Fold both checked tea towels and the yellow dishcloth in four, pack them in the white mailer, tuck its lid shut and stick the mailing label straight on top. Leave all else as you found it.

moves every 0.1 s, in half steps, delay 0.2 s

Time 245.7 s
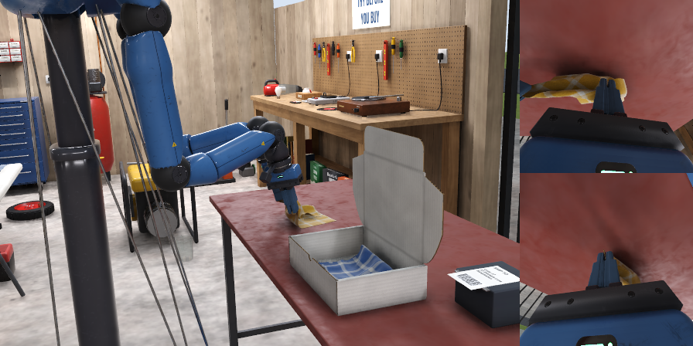C513 R517620624522597506408519534003e443573572 L508620660523597506492496600003e418573669

R445542484 L446542485
R457530486500500503500 L457530489498500501500
R476516494 L476516494
hold
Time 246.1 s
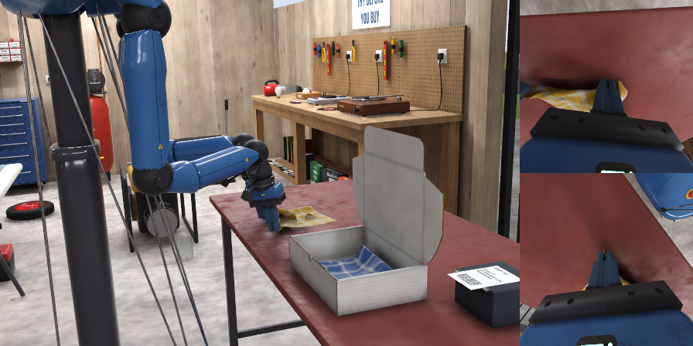C513 R504631620520598505408517534003e434573564 L494631656520598506492496600003e406573671

R500500500
hold
hold
hold
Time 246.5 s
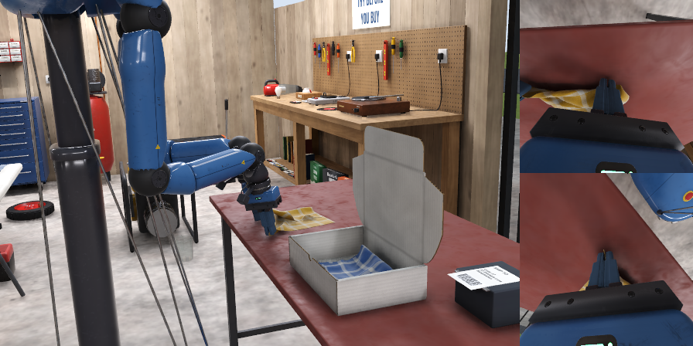C513 R502632620519598505407516534003e432573563 L493633656520598505492496600003e404573672

L497498500
R498500501 L494496499
hold
hold
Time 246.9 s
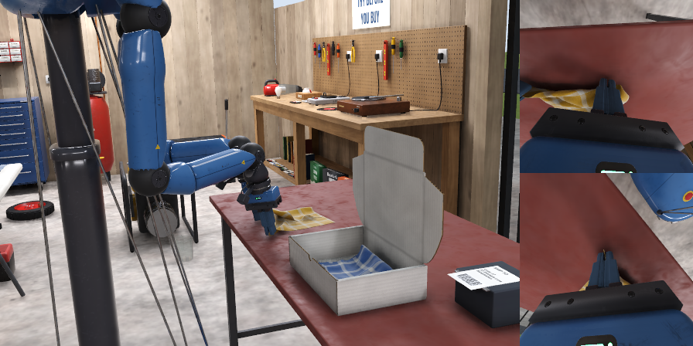C513 R502632620519598506407516534003e432573563 L492632655520598505492496600003e403573672

hold
hold
R500500500500500500527 L500500500501500502527
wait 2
L500498500
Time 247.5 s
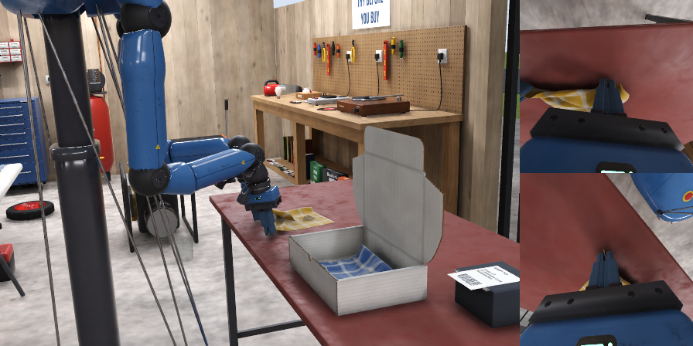C513 R502632620519598505407516534003e432573563 L492632655519598506492496600003e403573672

hold
hold
hold
hold
